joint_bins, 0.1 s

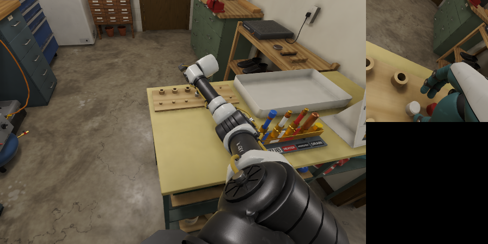R joints 33 50 57 22 -61 32, 482 -716 61, 3 -4 -100, 61 -79 5, 33, tips 15 22 124, 23 71 125, 6 71 125, -10 41 66, -22 39 60. Torso joints 305. Base. Head -50 44. Camera 76 -69 605, 42 -55 -73, -76 -64 5

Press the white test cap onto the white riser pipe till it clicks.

127 126 127 126 130 129 87 128 128 128 128 128 128 128 128 128 128 128 128 128 128 128 128 128 128 128 128 128
